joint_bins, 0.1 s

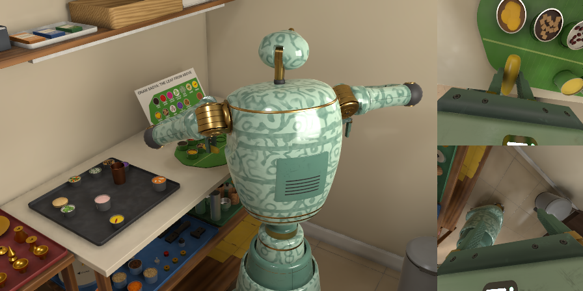R joints 36 87 -44 128 107 -95 69, 339 -389 92, 0 0 -100, 0 -100 0, 110. L joints 62 39 -65 113 109 -125 -34, 431 167 72, 0 -1 -100, 60 -80 0, 28. Torso joints 304. Base. Camera -1212 535 994, 85 -21 -47, -25 -97 -3

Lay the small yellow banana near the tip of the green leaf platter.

128 128 128 128 128 128 128 255 122 126 129 124 119 133 122 58 128 128 128 128
